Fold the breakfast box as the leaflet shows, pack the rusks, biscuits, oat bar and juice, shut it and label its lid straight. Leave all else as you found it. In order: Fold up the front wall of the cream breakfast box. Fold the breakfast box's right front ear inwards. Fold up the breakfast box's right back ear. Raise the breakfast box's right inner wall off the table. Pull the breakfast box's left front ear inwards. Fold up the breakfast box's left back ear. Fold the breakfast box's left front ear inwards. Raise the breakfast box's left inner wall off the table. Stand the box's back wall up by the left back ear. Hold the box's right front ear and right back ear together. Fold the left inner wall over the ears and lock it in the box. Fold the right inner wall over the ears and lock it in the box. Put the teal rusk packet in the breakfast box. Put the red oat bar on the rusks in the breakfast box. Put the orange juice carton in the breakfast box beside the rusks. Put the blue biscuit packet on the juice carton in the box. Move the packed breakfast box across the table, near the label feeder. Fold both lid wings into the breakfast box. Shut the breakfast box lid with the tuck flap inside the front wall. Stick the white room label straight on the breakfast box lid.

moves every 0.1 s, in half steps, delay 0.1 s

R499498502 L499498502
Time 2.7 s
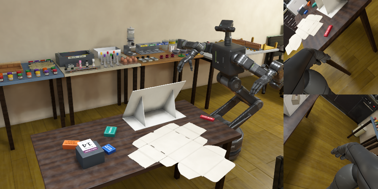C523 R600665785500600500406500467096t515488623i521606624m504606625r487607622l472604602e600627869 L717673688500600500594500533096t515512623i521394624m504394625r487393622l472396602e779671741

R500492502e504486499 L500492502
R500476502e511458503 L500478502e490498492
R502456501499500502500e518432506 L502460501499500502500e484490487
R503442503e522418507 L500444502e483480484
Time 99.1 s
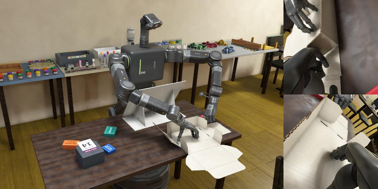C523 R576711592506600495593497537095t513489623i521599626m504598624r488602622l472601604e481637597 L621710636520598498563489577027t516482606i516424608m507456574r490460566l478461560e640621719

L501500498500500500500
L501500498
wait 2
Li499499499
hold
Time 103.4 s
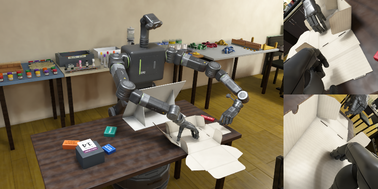C523 R576711592505600495593497537096t514488623i521599626m504598624r488602622l472601604e481637597 L644708627491599494583511555027t516482606i516424608m507456574r490460566l478461560e633636700

L500534498
L500528498
L499522496
L499516496
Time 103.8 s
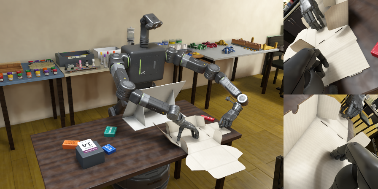C523 R576711592505600495593497537096t514488623i521599626m504598624r488602622l472601604e481637597 L644714627491599494583511555027t516482606i516424608m507456574r490460566l478461560e632639698

L495510495
L490504494
L485504491
L485504491t501500500
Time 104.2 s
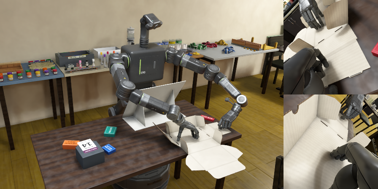C523 R576711592505600495593497537096t514488623i521599626m504598624r488602622l472601604e481637597 L643715626491599494583510555027t516482606i516424608m507456574r490460566l478461560e631640697

L488504493
L488504493
L490504494
hold
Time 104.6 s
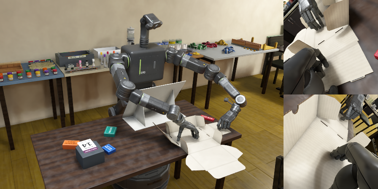C523 R576711592505600495593497537096t514488623i521599626m504598624r488602622l472601604e481637597 L641715625492600494582510556028t516483607i516424608m507456574r490460566l478461560e632640698

hold
L488494493499502502500
L483478492497502505500t501498500
L476458487496500507500
L471444485496500507500
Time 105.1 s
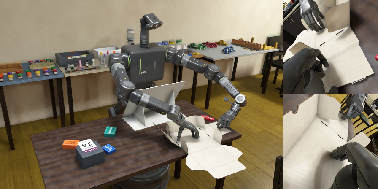C523 R576711592505600495593497537096t514488623i521599626m504598624r488602622l472601604e481637597 L641712625491599493583512555030t515486608i516424608m507456574r490460566l478461560e632639699

L460440479498500507500t502495497
L455446476t502493497
L476470486t502492496
L504494501
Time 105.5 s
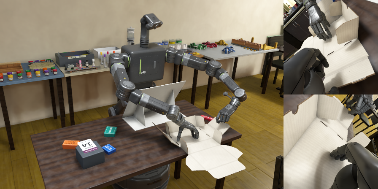C523 R576711592505600495593497537096t513487623i521598626m504597624r488602622l472601604e481637597 L636701623489599491582514555030t516485607i516424608m507456574r490460566l478461560e635634703

L533520514
L546530519500500500500
L544538518501500498500t499502501
L529536509t499504502
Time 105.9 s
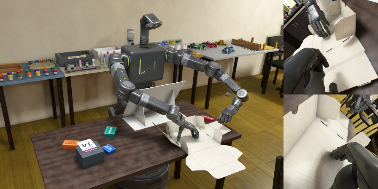C523 R576711592505600495593497537096t513488623i521599626m504598624r488602622l472601604e481637597 L642704625488599492582515555023t517479605i516424608m507456574r490460566l478461560e634636702

L513526503
L506510499502500500500
hold
hold
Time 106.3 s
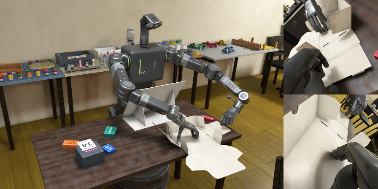C523 R576711592505600495593497537096t513488623i521599626m504598624r488602622l472601604e481637597 L645709626489599493583513555027t516483607i516424608m507456574r490460566l478461560e632639699

L500500498
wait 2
L500512498501500498500
L498524499
L495534497501500498500
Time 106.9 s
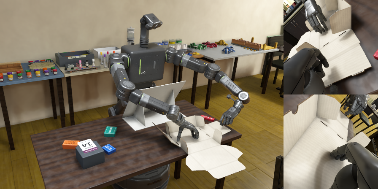C523 R576711592505600495593497537096t513488623i521599626m504598624r488602622l472601604e481637597 L645709627489599493583513555027t516483607i516424608m507456574r490460566l478461560e632639699

L495530495501498498500
L487520491
L481508488e502494501
L476496487
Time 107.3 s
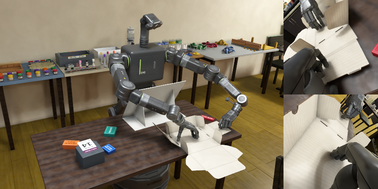C523 R576711592505600495593497537096t513488623i521599626m504598624r488602622l472601604e481637597 L643714626491599494582511556027t516483607i516424608m507456574r490460566l478461560e631641698

L476482487499500502500
L478462485497500505500
L475448484496502507500t500498499
L473444484
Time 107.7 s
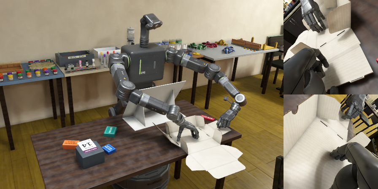C523 R576711592505600495593497537096t513487623i521598626m504597624r488602622l472601604e481637597 L640711625490599493582512556030t516485607i516424608m507456574r490460566l478461560e633639700

L474450486
L483470490500500502500t500496499
L492488492t500497499
hold
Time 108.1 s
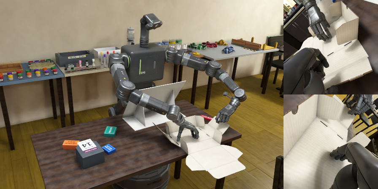C523 R576711592505600495593497537096t513487623i521598626m504597624r488602622l472601604e481637597 L636702623488599492582514555028t516483607i516424608m507456574r490460566l478461560e635634703

hold
hold
L490484492497500505500
L480464486493500512500e504488509
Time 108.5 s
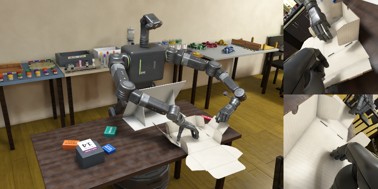C523 R576711592505600495593497537096t513487623i521599626m504598624r488602622l472601604e481637597 L636701623488599492582515555027t516482606i516424608m507456574r490460566l478461560e635634703

L473446484490500517500
L466442482490500517500
L459444477491500513500
L452452475494500510500t499500500
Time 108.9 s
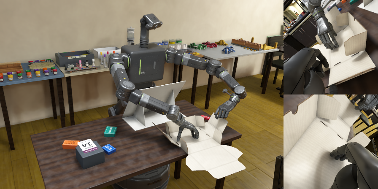C523 R576711592505600495593497537096t513487623i521599626m504598624r488602622l472601604e481637596 L631693620479597486580525554026t516481606i516424608m507456574r490460566l478461560e636632705

L447456472t500501500
L445460469499500502500
L440468468500500500500e499478490
L438476466503500497500
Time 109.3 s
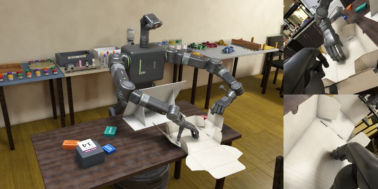C523 R576711592505600495593497537096t513487623i521599626m504598624r488602622l472601604e481637596 L621683616476595483579530553027t516482606i516424608m507456574r490460566l478461560e637630706

L443484469504500493500
L449490472506500492500
L468496481
L487500491501500498500
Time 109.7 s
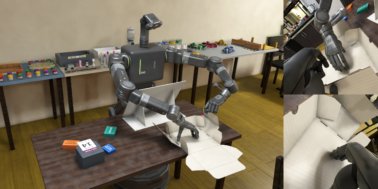C523 R576711592505600495593497537096t513488623i521599626m504598624r488602622l472601604e481637597 L610679610479597486580525554027t516482606i516424608m507456574r490460566l478461560e636626702

hold
hold
hold
Lt500501500
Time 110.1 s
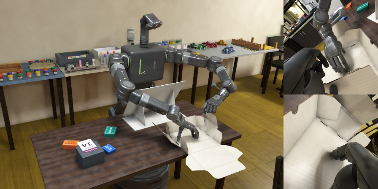C523 R576711592505600495593497537096t513488623i521599626m504598624r488602622l472601604e481637597 L608679609481597486581524554027t516482606i516424608m507456574r490460566l478461560e636625701

hold
L501502498
hold
hold
L481516490506500492500
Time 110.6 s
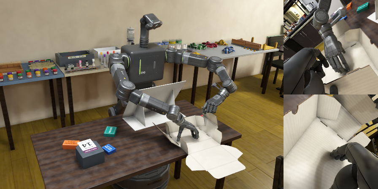C523 R576711592505600495593497537096t513488623i521599626m504598624r488602622l472601604e481637597 L609679609480597486581524554028t516483606i516424608m507456574r490460566l478461560e636626701

L459530484512502482500
L439538478514504480500e484484454
L434536477509504487500t500499500e483488457
L439536478502502500500
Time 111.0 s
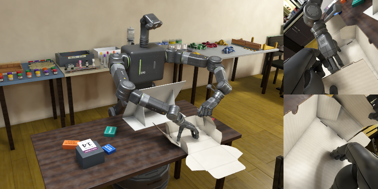C523 R576711592505600495593497537096t513488623i521599626m504598624r488602622l472601604e481637597 L601684607490599493583512554028t515483607i516424608m507456575r490460566l478461560e634624696

L450528484498502507500m499500499
L485508498497500505500t501500500
L519484512501500498500
L550464525506500490500
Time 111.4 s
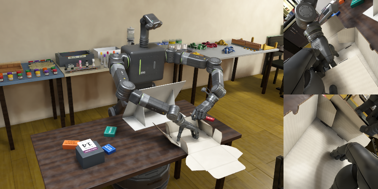C523 R576711592505600495593497537096t513488623i521599626m504598624r488602622l472601604e481637597 L594688605489599493583513553027t516482606i516424608m506456574r490460566l478461560e632625692

L564456533509502487500m501500501
L573454537509502487500e514460531
L573456535508500490500e512462532
L563460529506500492500
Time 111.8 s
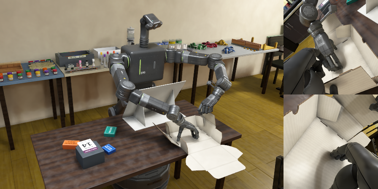C523 R576711592505600495593497537096t513488623i521599626m504598624r488602622l472601604e481637597 L606679612497600498585504553027t516482606i516424608m507456574r490460566l478461560e635619697

L549470523505500495500
L528484512
hold
hold
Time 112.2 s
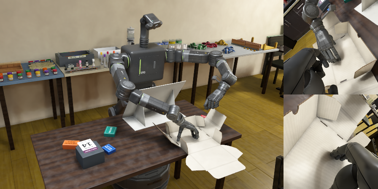C523 R576711592505600495593497537096t513488623i521599626m504598624r488602622l472601604e481637597 L614674616500600500585500553027t516482606i516424608m507456574r490460566l478461560e636615702

L501500498
hold
R488530501 L497500497
R476518494500498506500 L487502491
R461512485500496506500 L476502486500498500500
R448512474 L464500480
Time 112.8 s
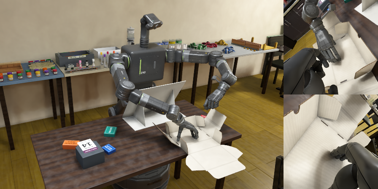C523 R574711591504600495593498538095t514492624i521602626m503602625r488602622l472601604e481636596 L614674616500600500585500553027t516482606i516424608m507456574r490460566l478461560e636615702

R443514469500494502500 L455496478500496498500
R441514470500494502500 L448496476e491488480
R443514469500492502500 L448498476500496500500
R443514469500494502500 L448500476
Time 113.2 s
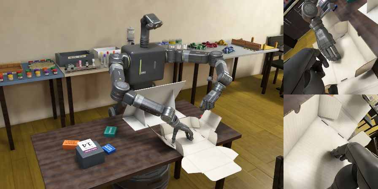C523 R565711585504600495591499541095t514493624i521602625m504603625r488602622l472601604e473637595 L605674611501600500583500555027t516482606i516424608m507456574r490460566l478461560e635614698

R445514469500494502500 L448500476500496500500
R442514467500494502500 L446500475500496500500
R445514469500494502500e473504499 L450498475500496500500
R447516470500494502500 L453500477500496500500
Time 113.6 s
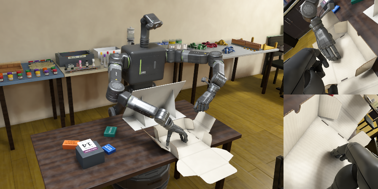C523 R556711579504600496589499545095t514493624i521602625m503603625r488602622l472601604e466638594 L595674606500600500582500557027t516482606i516424608m507456574r490460566l478461560e632613693

R457522478 L460498481e488492476
R468532488 L467498486e489490482
R478538495500498502500 L479498491498498500500
L490500494
